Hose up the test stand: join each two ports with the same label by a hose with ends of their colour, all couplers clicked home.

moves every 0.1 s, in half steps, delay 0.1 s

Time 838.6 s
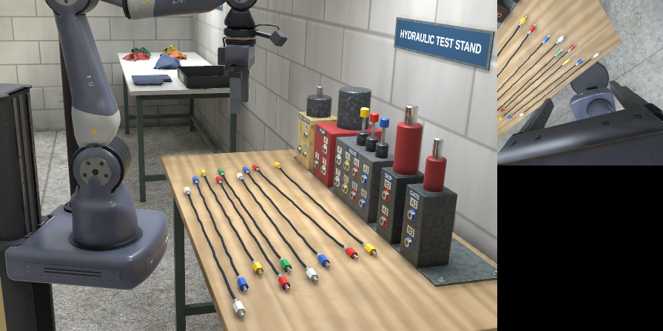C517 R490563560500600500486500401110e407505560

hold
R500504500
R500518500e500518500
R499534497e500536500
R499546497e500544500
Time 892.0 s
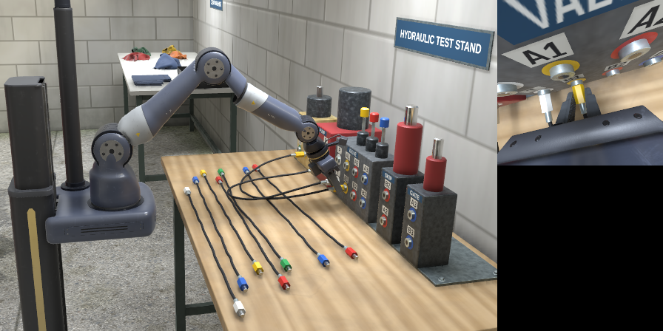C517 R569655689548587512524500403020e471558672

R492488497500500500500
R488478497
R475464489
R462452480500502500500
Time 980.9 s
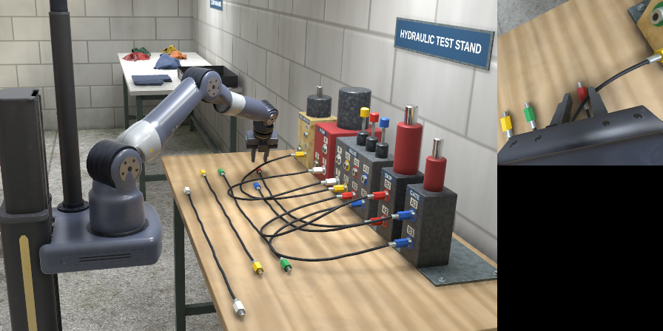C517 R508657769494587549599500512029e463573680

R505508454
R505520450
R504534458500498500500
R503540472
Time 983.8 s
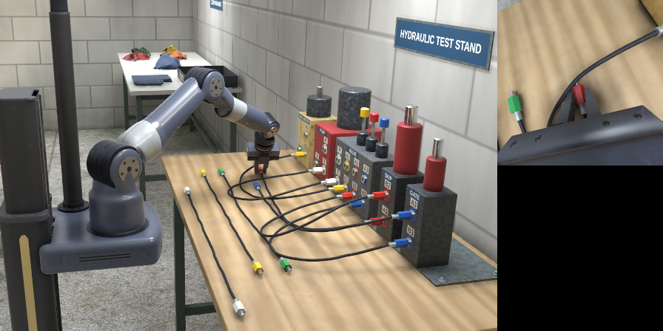C517 R510664761494587550599500513020e465573678

R503400468500508500500
R500390478500518500500
R503390474500528500500
R504390466500536500500
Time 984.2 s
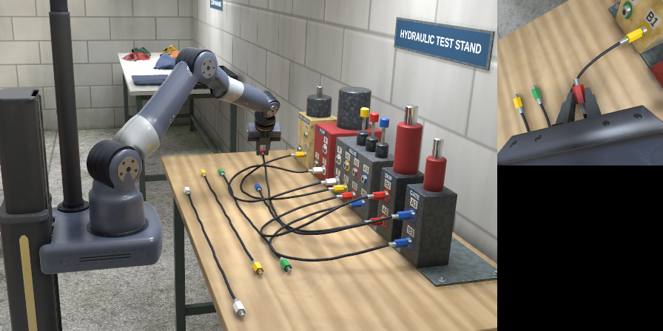C517 R511643753499586550600500503020e460558669

R505396454500538500500
R508408439500536500500
R512420423498536500500
R514438407498538500500
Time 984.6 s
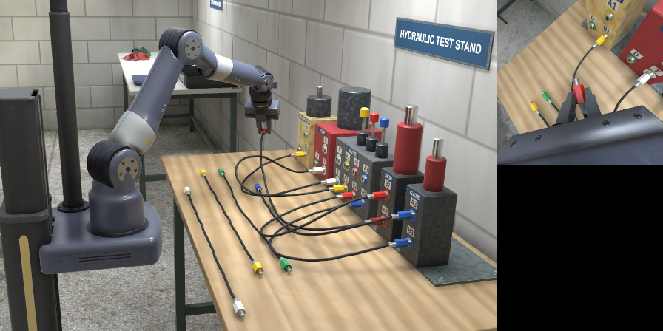C517 R512622742513586549597500475020e451543659

R513460397500538500500
R517478391500536500500
R520490387498536500500
R522502388498536502500
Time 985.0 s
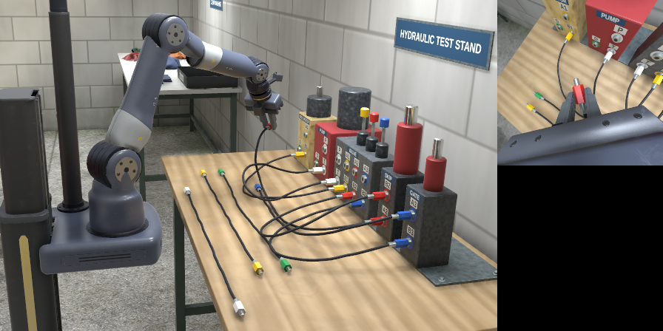C517 R516614719527586543586500448020e442533645

R524508386500538502500
R528516388500536500500
R531522393498536500500
R539530397498538500500
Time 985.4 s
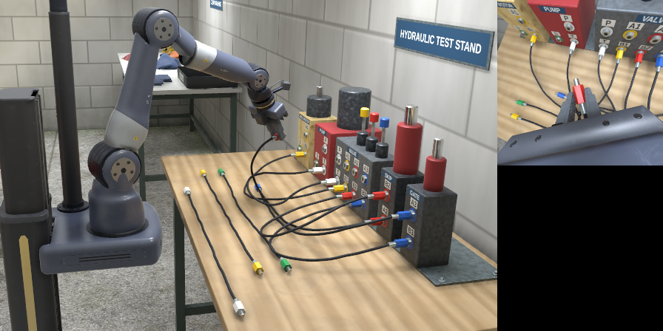C517 R522617695537586534568500426020e437529635

R548536404498536500500
R563544418498536500500
R575548435500536500500
R585550457500536500500
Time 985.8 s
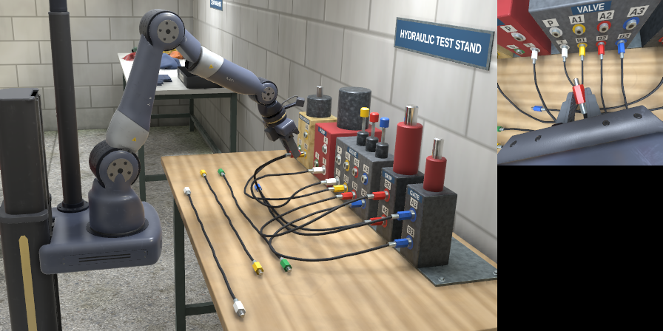C517 R534626676545587522544500410020e441530633

R589546479500534498500
R583536497498524498500
R572524505498512498500
R553510510
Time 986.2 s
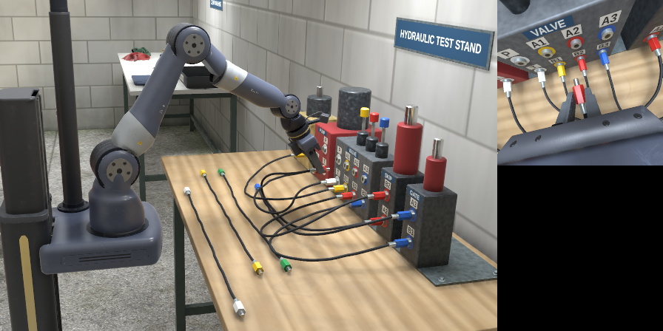C517 R553635672549587512524500403020e457539637

R537502508
R520498504
R508498501
hold
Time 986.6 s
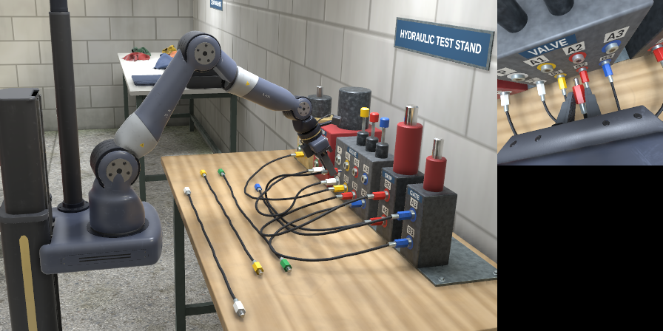C517 R560636674549586511523499403020e464544639

hold
hold
R507498493502500502500
R515500488
R519500488
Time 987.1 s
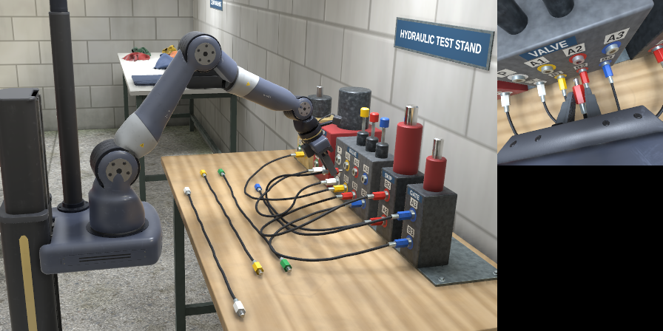C517 R561636673549587512523500403020e465544639

R521498490
R521498494500500502500
R520500498
R520498502
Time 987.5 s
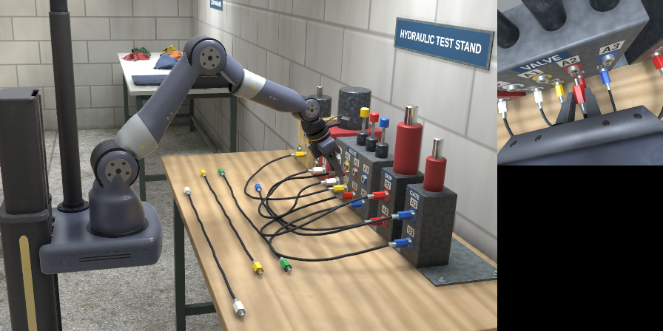C517 R566637672548587512523501403020e468547639

R520496504
R524496504500500498500
R528498505500500496500
R532496505
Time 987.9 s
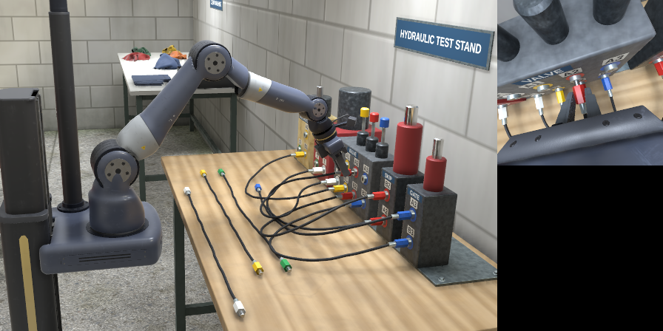C517 R571636673547587512523501403020e471550640

R537496508501498494500
R533496507
R534496506
hold
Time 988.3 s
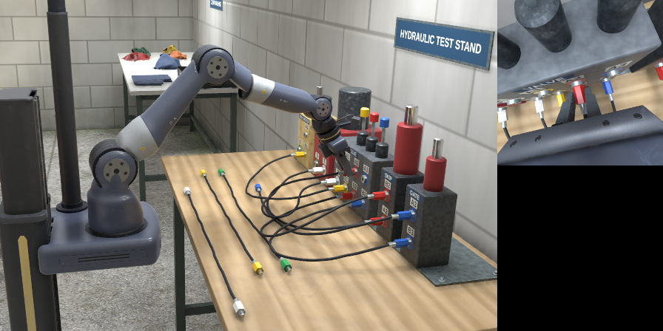C517 R573636673546588511524500403020e474553640

R530496505
R512496501503500492500
R496498498503500494500
R492498497
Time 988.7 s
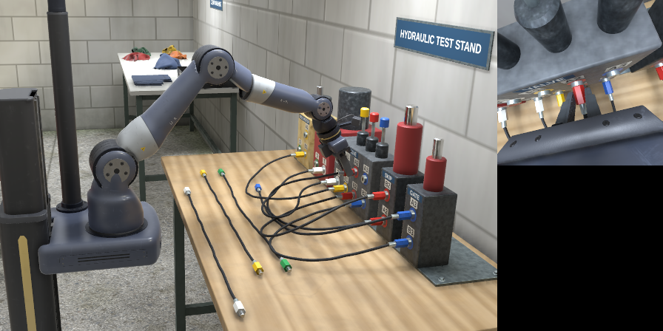C517 R573636673546588511524500403020e473553640

hold
hold
R496498498500502500516
R498496498
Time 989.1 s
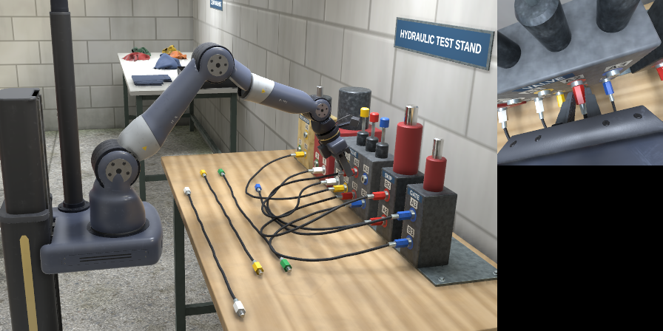C517 R573637673548587512524500403020e472551640

R494490497
R488480497
R474462495
R460450496500498500500
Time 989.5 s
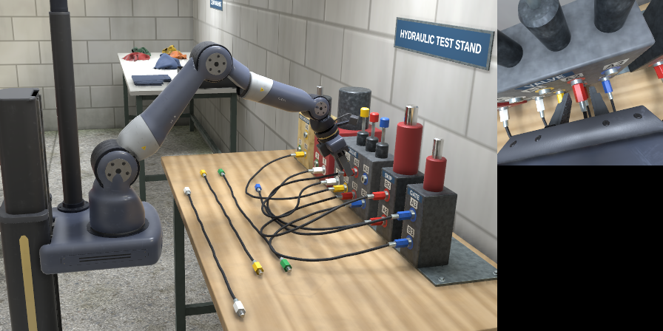C517 R571635673548587512523500403036e471550640

R445452502500490500500
R436468512500480500500
R431482523500472500500
R430494533500466500500
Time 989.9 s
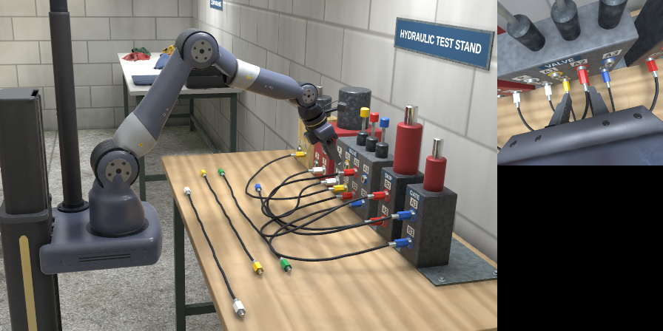C517 R560626674547587515531500405036e461541637

R434504539500464500500
R437510546500464500500
R439514548500464500500
R441516550500464500500
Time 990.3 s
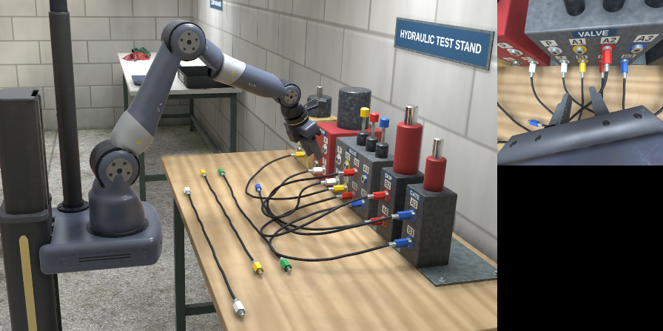C517 R546626682541587527554500416036e454536637

R442520550500464502500
R444522553500464502500
R446522551502464500500
R446524551502464500500
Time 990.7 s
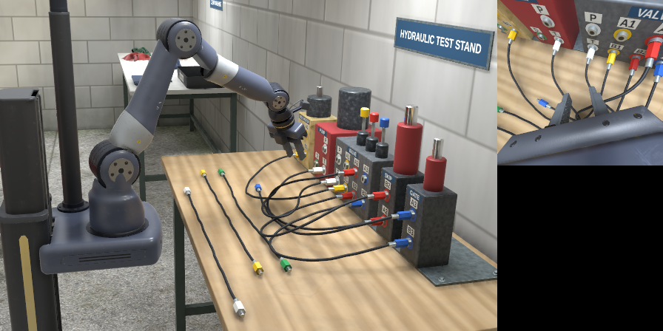C517 R534631694532587537575500434036e451536639

R448526551500464500500
R448530551500464500500
R450532551500464500500
R453534549500464500500
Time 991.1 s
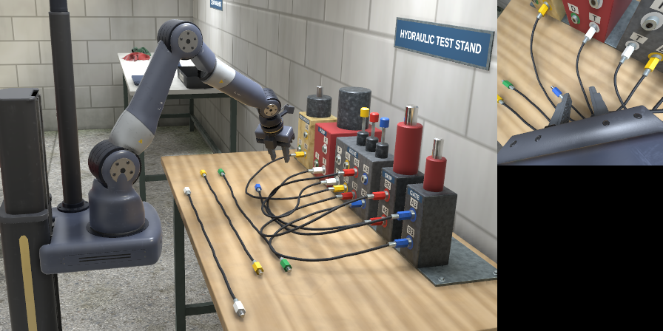C517 R522637706521587544590500457036e452537643

R453538547502464500500
R455542544502464500500
R460546538500464500500
R469546531500466500500
